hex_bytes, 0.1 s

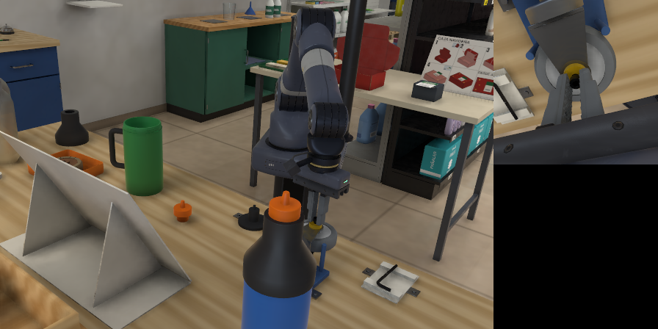R 179 524 931, 0 100 1, -76 0 65, 12. Base. Camera 1438, 2 40 92, 100 -5 0

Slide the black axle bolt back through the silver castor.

800800800804800A98FFF800800800
